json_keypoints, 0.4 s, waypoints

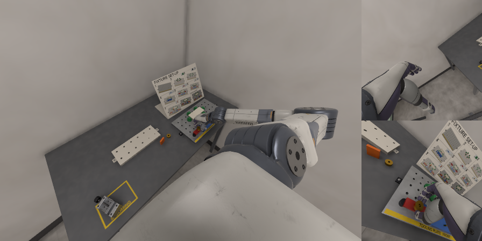R 360 -483 70, -1 -1 -100, 100 -9 -1, 26, tips 15 25 124, 24 67 125, 6 63 126, -10 40 66, -21 39 59. L 332 511 484, 0 0 -100, -100 0 0, 96, tips 15 12 123, 21 -106 124, 4 -106 125, -13 -107 122, -28 -104 102. Base. Head -45 50. Camera 104 -54 721, 45 -45 -77, -71 -71 0
{"right": {"points": [361.2, -482.0, 189.9, 337.8, -480.8, 70.1, 383.2, -484.7, 69.8], "thumb": [15.1, 24.6, 124.1], "index": [24.0, 67.0, 125.2], "middle": [6.2, 63.4, 125.6], "ring": [-9.8, 39.9, 65.9], "little": [-21.5, 38.6, 59.5]}, "left": {"points": [331.6, 511.1, 604.1, 273.6, 511.2, 484.1, 389.6, 511.2, 484.1], "thumb": [15.0, 12.0, 123.1], "index": [21.1, -105.7, 124.2], "middle": [4.0, -106.2, 125.3], "ring": [-12.6, -106.9, 121.5], "little": [-28.2, -104.4, 102.2]}, "base": [0.0, 0.0, 0.000], "head": [-0.784, 0.874]}

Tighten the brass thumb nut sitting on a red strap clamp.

{"right": {"points": [360.5, -481.6, 188.4, 346.9, -477.8, 68.5, 372.5, -486.1, 68.3], "thumb": [16.1, 34.6, 122.1], "index": [23.0, 61.6, 124.1], "middle": [6.2, 60.2, 123.5], "ring": [-9.8, 39.9, 60.8], "little": [-19.9, 39.4, 54.7]}, "left": {"points": [331.8, 510.7, 604.2, 273.8, 510.9, 484.2, 389.8, 510.8, 484.2]}, "head": [-0.781, 0.874]}
